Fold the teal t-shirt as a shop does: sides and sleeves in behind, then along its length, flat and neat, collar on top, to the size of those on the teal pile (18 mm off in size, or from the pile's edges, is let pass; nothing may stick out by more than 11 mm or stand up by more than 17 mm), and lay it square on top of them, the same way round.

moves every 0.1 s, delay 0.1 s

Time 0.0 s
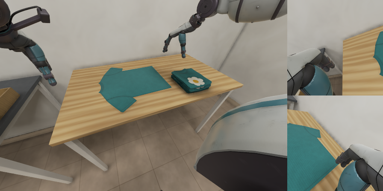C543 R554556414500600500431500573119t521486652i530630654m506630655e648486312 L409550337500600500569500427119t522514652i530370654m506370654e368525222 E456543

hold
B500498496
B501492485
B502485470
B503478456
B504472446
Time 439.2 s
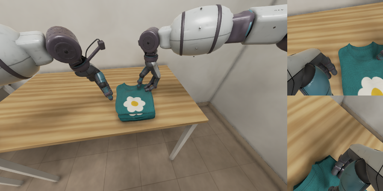C542 R504587366445582484579557524030t521533653i530583654m506583654e614505322 L463579342537589475536461415064t521484653i530400654m506400654e357521268 E490542

L511501508510509509500t500504500i500496500m500496500
L511502508510509509500t500501500i500499500m500499500e510492512
L510502507509509509500t500505500i500496500m500496500e511491512
L510502507508508509500t500502500i500499500m500499500
L510503507508508508500t500504500i500496500m500496500
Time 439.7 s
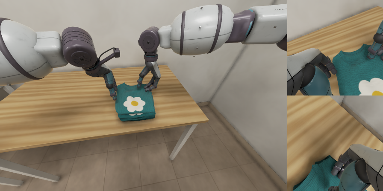C542 R504586366445582484579557524030t521533653i530583654m506583654e614505322 L468579347518598486525482405073t521489653i530395654m506395654e363516275 E490542

L510504506508508507500t501501500i500498500m500498500
L509504505507507507500t501504500i500495500m500495500
L508503505507506507500t500502500i500499500m500498500
L508504505506506506500t500505500i500496500m500496500
L507504504505505505500t500507500i500494500m500494500
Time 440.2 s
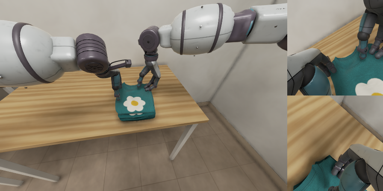C542 R504586366445582484579557524030t521533653i530583654m506583654e614505322 L473581351503600499513498401081t521492653i530391654m506391654e368516280 E490542

hold
hold
hold
L500500500
hold
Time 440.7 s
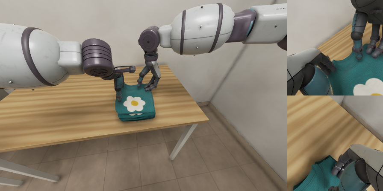C542 R504586366445582484579557524030t521533653i530583654m506583654e614505322 L474582352500600502510502401093t521499654i530386655m506385654e369516281 E490542

hold
L500502500
L499504500
L499506500e500500500
L500507500
L500507500
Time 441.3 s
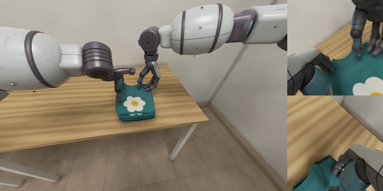C542 R504586366445582484579557524030t521533653i530583654m506583654e614505322 L474585352500600502510502401093t521499654i530386655m506385654e369517282 E490542

L500509500
L500508501
L500507500
L499506500
L499505500
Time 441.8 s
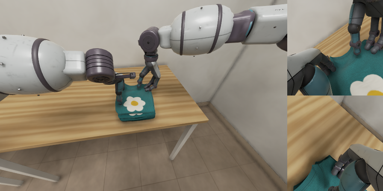C542 R504586366445582484579557524030t521533653i530583654m506583654e614505322 L473589352500600502510502401093t521499654i530385655m506385654e369519282 E490542

L500503500
L500502500m500499500
Li499499500
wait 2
L501501500
Lt499500499
L502502501m501499500
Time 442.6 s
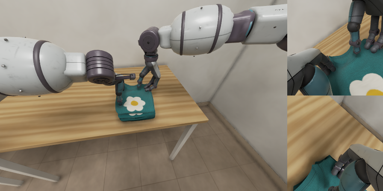C542 R504586366445582484579557524030t521533653i530583654m506583654e614505322 L474589352500600502510502401094t521499653i529385654m506385654e369520283 E490542

L503502501
L503501501
L504501500t502500500i501500500
L504501500t502500501
L504501500m500500501
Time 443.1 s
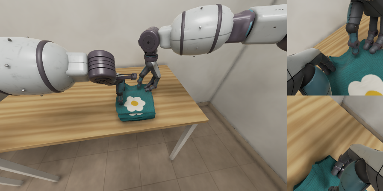C542 R504586366445582484579557524030t521533653i530583654m506583654e614505322 L475589352500600502510502401095t520500652i530385654m506384654e370520284 E490542

L503501501t503500501
hold
L502501500
hold
Lt503499500
Lm500500499
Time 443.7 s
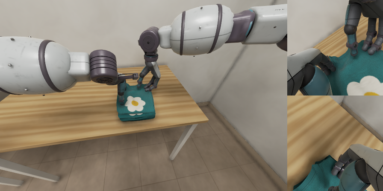C542 R504586366445582484579557524030t521533653i530583654m506583654e614505322 L476589352500600502510502401094t521499653i530385654m506385655e371520284 E490542

Lt503499500
R500496500
R501492499499500501500 Lt503499501
R501489499 Lm499500500
R500490498500500501500
R497493494500500502500
R495497489 Lt503500500i500501501
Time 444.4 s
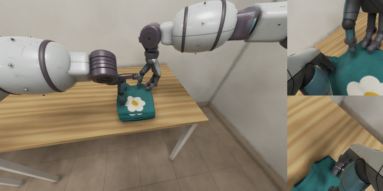C542 R504582365444581484578558524030t521533653i530583654m506584654e615504321 L476589352500600502510502401094t521499654i530385654m505385654e371520284 E490542

R494499488499500501500e499496499
R493500488499500502500 Lt501499500i500503500m501501500e500497500
R493500487 Lt500495500i500505500m501503500
R494500488 Lt500491501i500507500m501504500
R496503492500500501500 Lm500504500
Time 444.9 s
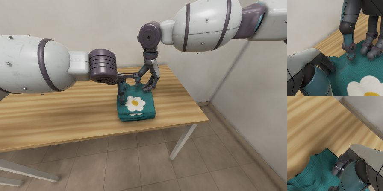C542 R501581359442580483576560523030t521533653i530583654m506584654e616503321 L476589352500600502510502401092t522499654i530387655m506386654e371518284 E490542

R497507497 Lt500495500
R499509499 Lt500499500i500501500
R499509499
R500508499
R499508498 Lt501500500
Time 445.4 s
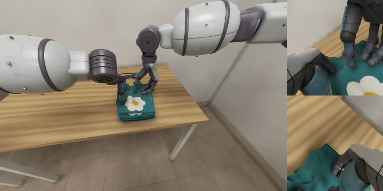C542 R499584357441579483576561523030t521533653i530583654m506584654e615505321 L476589352500600502510502401084t521495654i530391655m506389654e371518284 E490542

R500505499 Li500499500
R500502500 Lt500501499
hold
Rm500500501 Lt500501500
Lt501500500m500501500
R501501500 Lt500499500i500500499
R502501500
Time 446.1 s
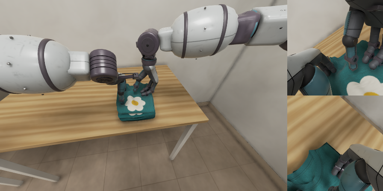C542 R499586356441579483576561523030t521533653i530583654m506583655e615505322 L476589352500600502510502401085t521496653i530391655m506389654e371518284 E490542

R502500501
R502500501 Li500501500m500502500
R503500501
R503501500
R502501500 Lt500499500
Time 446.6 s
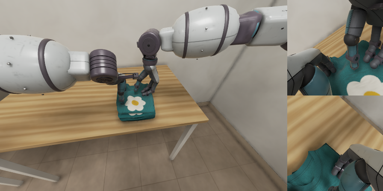C542 R500586356441579483576561523030t521533653i530583654m506583655e617506321 L476589352500600502510502401085t521496653i530391654m506391654e371518284 E490542

R502501501
R503500501
Li500501500m500501500
R502500500
Re500497499
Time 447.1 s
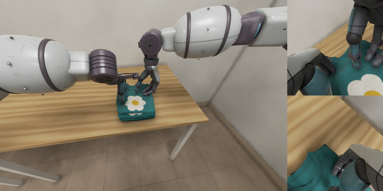C542 R501586357441579483576561523030t521533653i530583654m506583655e617506321 L476589352500600502510502401084t521496653i530391654m506391654e371518284 E490542

hold
Rm500502500 Lt500498500
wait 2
Lt500501500i500499500m500499500
Lt500503500i500495500m500495500
Lt500505500i500493500m500493500
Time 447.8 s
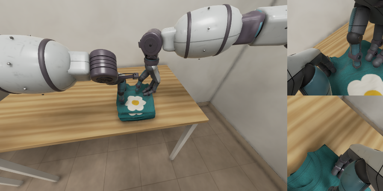C542 R502586356441579483576561523030t521533653i530583654m506583654e617505320 L476589352500600502510502401086t521496653i530389654m506389654e371518284 E490542

Li500493500m500493500
Lt501505500m500495500
Li500497500m500496500
hold
Lt501503500
hold
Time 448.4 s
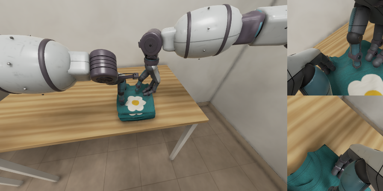C542 R502586356441579483576561523030t521533653i530583654m506583654e617505320 L476589352500600502510502401099t521501653i530382654m506381654e371518284 E490542

Li500500501m500500501
hold
Lm501501500
Lt500497501i500501500m500501500
Lt500491501i500505500m500503500
Lt500485501i500509501m500504500
Lt501485501i500509501m500505500
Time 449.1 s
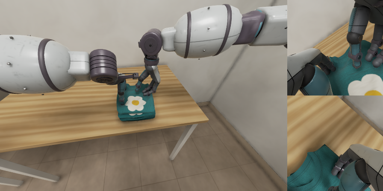C542 R502586357441579483576561523030t521533653i530583654m506583654e617505320 L476589352500600502510502401089t521495654i530386655m506384655e371518284 E490542

Lt501490500i500506500
Lt501497500i500502500
Lt500500499i500500499m500502500
Lt500501499
Lt500502499i500500499
Lt500501500i500501500m500503500
hold
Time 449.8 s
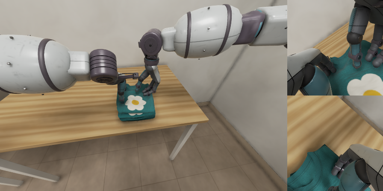C542 R502586356441579483576561523030t521533653i530583654m506583654e617505320 L476589352500600502510502401080t521491654i530391655m506390655e371518284 E490542

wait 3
Lt500501500
Rm500501501
Li500499500m500500499
Lt500505500i500496500m500497500
Lt500511500i500492500m500492500
Lt500513499i500490499m500491500
Lt501511499i500492499m500492500
Lt501508499i500495499m500494500
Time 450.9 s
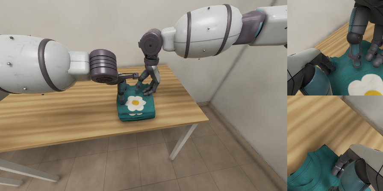C542 R502586356441579483576561523030t521533653i530583654m506583655e617505320 L476589352500600502510502401100t521502653i530381654m506381654e371518284 E490542

Rm500500499 Lt501506499i500497500m500496500
Lt501505500
Lt501504500
hold
Lt500498500i500502500m500499500
Rm500501501 Lt500492501i500505501m500502500
Lt500487502i500509502m500504500
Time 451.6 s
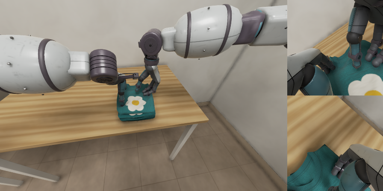C542 R502586356441579483576561523030t521533653i530583654m506583654e617505320 L476589352500600502510502401106t521506653i530379654m506379654e371518284 E490542

Rm500501501 Lt500487501i500508501m500505500
Lt501493501i500504500m500503500
Lt501498500
Rm500501500 Lm500501500
Lt500501499i500499500
R500499501 Lt500501500
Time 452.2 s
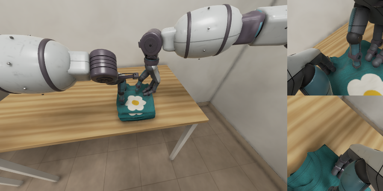C542 R502586356441579483576561523030t521533653i530583654m506583655e617505320 L476589352500600502510502401092t521497654i530385655m506383654e371518284 E490542

R500496500 Lt500504500i500497500m500498500
R500493500 L500500500t501507500i500494500m500495500
R500492500 L500497500t501509499i500493499m500494500
R500492500 L500495500t501508499i500494499m500495500
R501492500m500499500 L500492500t500506499
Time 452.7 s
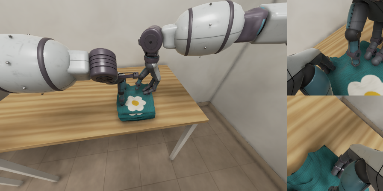C542 R502583357441579483576561523030t521533653i530583654m506584655e618504320 L476588352500600502510502401108t521506654i530378655m506378654e371518284 E490542

R502492501 L500489500i500499500
R506493502 L498488499t500499500
R509494502499500501500 L495488499
R510494503 L491487499e494491491
R510494503 L487487498
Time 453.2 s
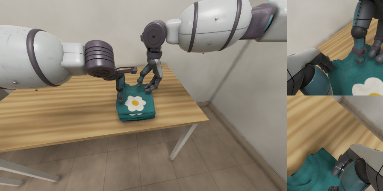C542 R505579357441579483575562523030t521533653i530583654m506583655e620504318 L475582352500600502510502401110t521507653i530377655m506377654e370516283 E490542

R510494503500499501500e509499494 L481489496
R510494503e508498494 L477490496
R510493503499500501500e508498494 L473493495
R510494503 L472496494
R511494503500500501500 L474498494
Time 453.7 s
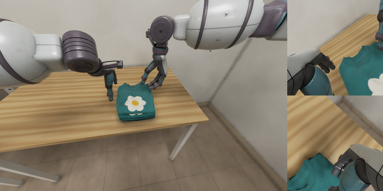C542 R511575359439577482574563522030t521533653i530583654m506583655e625503315 L462577349500600502510502401110t521507653i530377655m506377654e360514270 E490542

R509495503 L479499496
L489500498
L497500500
hold
R500500500
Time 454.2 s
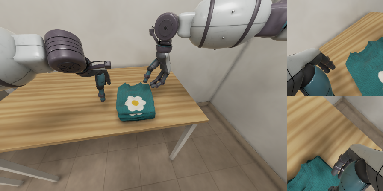C542 R513574360439577482574564523030t521533653i530583654m506583655e628504313 L456576348500600502510502401110t521507653i530377655m506377654e356516265 E490542

R502499500 L503500500i500501500
R506499500499500501500 L508500498500501500500t500495501i500503501m500502500
R509500500499500502500 L513500497t500499500i500501500m500501500e506496508
R510500500 L516500497500501500500t500497500i500503500m500504500e508495510
R510499500500500502500 L518499496500501500500t500495500i500503500m500502500e510495512
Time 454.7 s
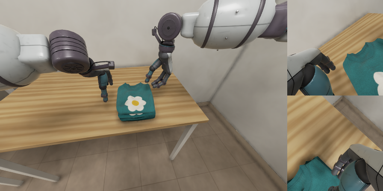C542 R516573360438576481573565522030t521533653i530583654m506583655e631505311 L461576347500600502509502400105t522504654i530379655m506378654e359514268 E490542

R510499500 L519500495500502500500t500501500i500499500m500501500e511496513
R510499500499500502500 L519500496501502500500t500499500i500502500m500503500
R510500500499500502500 L519502496500502500500t500497500i500504500m500505500
R510499501 L519502496500502500500t500497500i500506500m500505500
R510499500500500501500 L518504495500502500500t500497499m500505500
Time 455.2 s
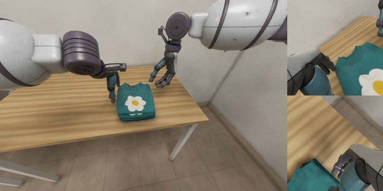C542 R521573360435574481570568521030t521533653i530583654m506583655e636507308 L471577345500600502506502400095t522500654i530384655m506384654e364513275 E490542

R510499500499500502500 L517505495500502500500t500497499i500503499m500505500
R510500500499500502500 L515505495500502500500t500496500i500504500m500505500e509498510
R510500500499500502500 L514505495500502500500t500494500i500504500m500505500e507497508
R510499500 L512505496t500494500i500506500m500505500
R510500500500500501500 L511506496500502500500m500505500
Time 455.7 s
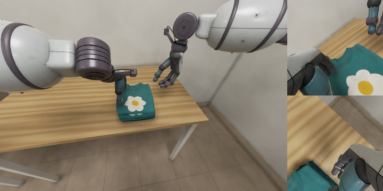C542 R527573360433571480568570520030t521533653i530583654m506583655e641510304 L479580342500600503502503400081t522493653i530391655m506392654e369513281 E490542

R509499500500500502500 L509505496t500495500i500505500m500504500
R508499500 L507506496499501500500t500491500i500505500m500503500
R505499500 L505505497499501500500t500499500i500501500m500501500
L504505499500501500500t500499500i500503500m500503500
L501506500t500494500i500505500
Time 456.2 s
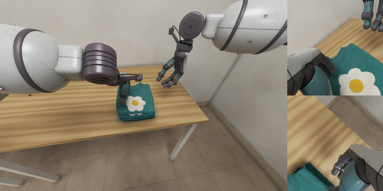C542 R530572360432570480567571520030t521533653i530583654m506583655e644511302 L483582341500600502500502400071t522488653i530396655m506396654e371515283 E490542

L500508500t501482498i500512499m500506499
L500509500t499500500i501500500m500501500
L500510500t499506500i500496500m500499500
L500510500e500503501
L500510500
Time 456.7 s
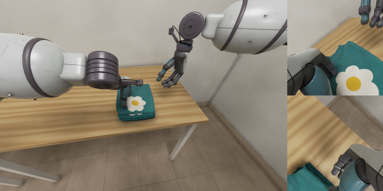C542 R530572360432570480567571520030t521533653i530583654m506583655e644511302 L483587340500600502500502400065t521484653i530399654m506399654e371517284 E490542

L500509500
L500507500
Lt501502501
L500505500i500498501m500499501
hold
L500504500t501503501
L500500500t501503500
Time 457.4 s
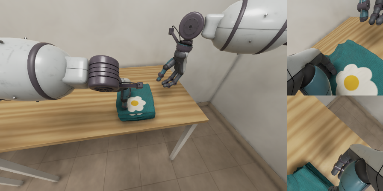C542 R530572360432570480567571520030t521533653i530583654m506583655e644511302 L483589341500600502500502400065t521484653i530399655m506399655e371518285 E490542

L500496500i501499500
L500491500m500499500
L500488500t501502500m500499500
L500487500e498491497
L500490500t500499500e500491498
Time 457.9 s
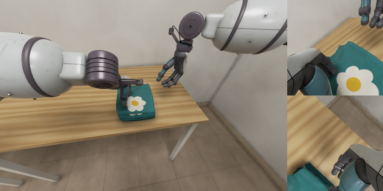C542 R530572360432570480567571520030t521533653i530583654m506583655e644511302 L483585340500600502500502400069t522487654i530398655m506398655e371516284 E490542

L500495500t500498500i499501500m500501500
Lt500494499i499503499m500502499
Lt499500500i500500499m500501500
Lt499501500i500499500
L499499503500499500500m500499500
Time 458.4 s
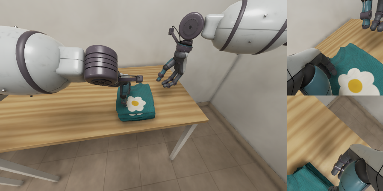C542 R530573360432570480567571520030t521533653i530583654m506583655e644511302 L483583341500600502500502400065t522485653i530399654m506399654e371515283 E490542

L498497511500497500500
L497496519500494500500
L496497525500492500500
L495498529500491500500e510496509
L494499532500490500500e513497511
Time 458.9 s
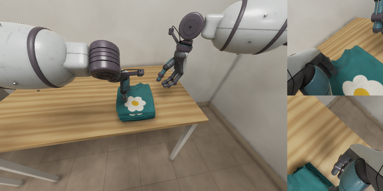C542 R530573360432570480567571520030t521533653i530583654m506583655e644511302 L481582350500600502509502400067t521486653i530398655m506398654e374514287 E490542

Re500498499 L494500532501490500500e511499511
L494502531501490500500e512501511
L495502529501491500500
L495504524501493500500
L497505517501495500500
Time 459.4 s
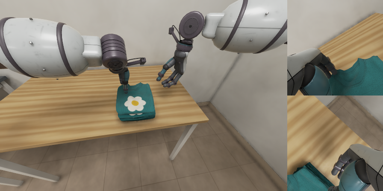C542 R530572360432570480567571520030t521533653i530583654m506583655e644510302 L478582366500600502527502404067t521486653i530398655m506398654e381514292 E490542

L498506508
L499507502500499501500
L500508500
L500510500
L500511500e500504501
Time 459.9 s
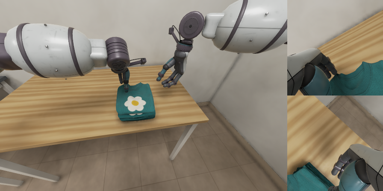C542 R530572360432570480567571520030t521533653i530583654m506583655e644510302 L478585369499600502530502405067t521486653i530398655m506398654e382517294 E490542

L500510500e499502500
L500508500e499502500
L500506500
L500506499
Lt501500500
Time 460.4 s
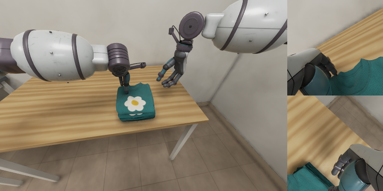C542 R530572360432570480567571521030t521533653i530583654m506583655e644510302 L478589370499600502530502405067t521485653i530398655m506398654e382518295 E490542

L500505500501500500500
L500503500
L500499500
L500495500
L500490500t501501500
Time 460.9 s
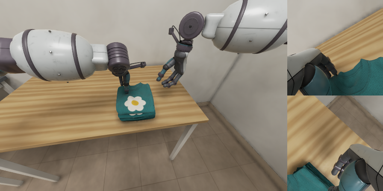C542 R530572360432570480567571520030t521533653i530583654m506583655e644510302 L478588369500600502530502405067t521486653i530398655m506398654e382518294 E490542

L500487500
L500487500
L500491500
L500495500e501493499
Le500495499
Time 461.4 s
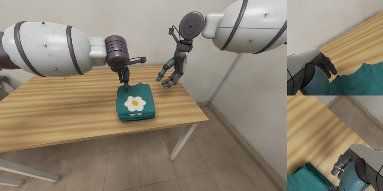C542 R530572360432570480567571520030t521533653i530583654m506583655e644510302 L478583369499600502530502405068t522486653i530398655m506398654e382516293 E490542

hold
hold
L498496498500501500500
L496493496500503500500
L494490493500504500500
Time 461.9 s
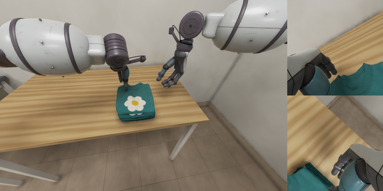C542 R530572360432570480567571520030t521533653i530583654m506583655e644510301 L477581368499600502528503404068t522486653i530398655m506398654e380514292 E490542

L491489490500504500500
L488489486500505500500
L484490483500506500500
L481492479499506500500e476496475
L479493476499505500500e474497472
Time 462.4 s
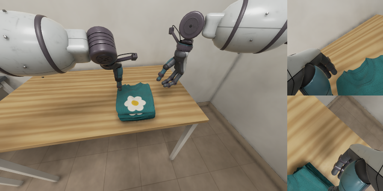C542 R530572360432570480567571520030t521533653i530583654m506583655e644510301 L470575360499600503519503402068t522486653i530398655m506398654e370512282 E490542

L478495474500505500500e475501471
L478497473500505499500e475504469
L480498475499504499500e477502470
L482500479499503500500
L490500488
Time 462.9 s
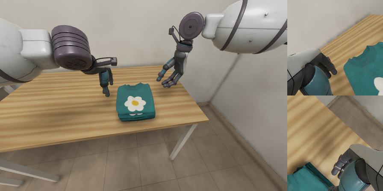C542 R530572360432570480567571520030t521533653i530583654m506583655e644510302 L459574347500600503511503401068t522486653i530398655m506398654e358514267 E490542

L497500496499501500500
hold
hold
R502499499500499500500t500498500i500502500m500502500 L498499498t500502500i500498500m500498500
R504497497t500495500i500506500m500506500 L496497496t500505500i500495500m500495500
